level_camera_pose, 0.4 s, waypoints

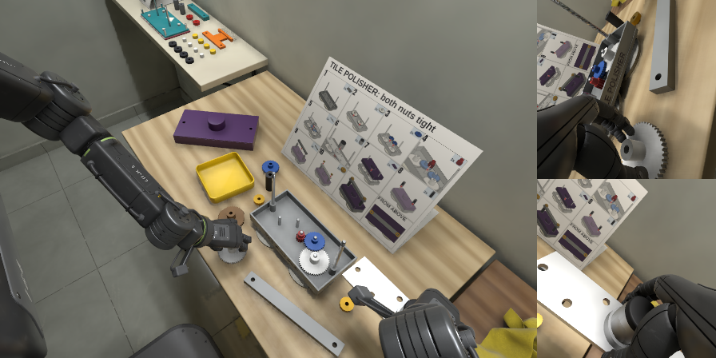R 220 527 138, -2 100 2, 80 1 60, 50, tips 13 8 105, 20 71 106, 5 71 105, -8 36 47, -18 35 42. L -86 698 346, -3 97 25, -99 0 -11, 36, tips 12 -15 104, 20 -63 106, 5 -64 105, -8 -34 55, -18 -33 50. Base. Camera 724, 0 79 62, 100 0 0
R555632284498600502580501560050t500500500i500500500m500500500r500500500l500500500 L479675337497597525401500489036t500500500i500500500m500500500r500500500l500500500 B500500500

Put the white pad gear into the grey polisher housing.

R555631284498600501580501560035t502531493i499483498m500484496l500500501 L479674336497597525401500490021t501493500i500510500m500508500l500500499
